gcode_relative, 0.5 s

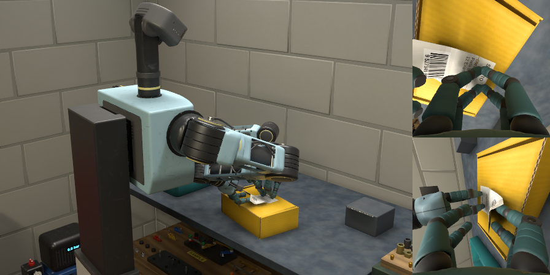R 433 35 978, 87 -1 -49, -49 1 -87, 41, tips 18 -25 131, 19 32 130, -19 26 131, -19 -25 131. L 515 31 942, 3 0 -100, 93 36 3, 0, tips 19 5 131, 19 -5 131, -19 -5 131, -19 6 131. Base. Camera -580 -1222 1669, 53 79 -30, 83 -56 -1

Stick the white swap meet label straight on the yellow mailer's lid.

T1 G91 G1 X1.1 Y0.5 Z-0.2 A0.0 B0.0 C0.0 S35.5
T1 M100 (index) 0.0 -3.3 0.2
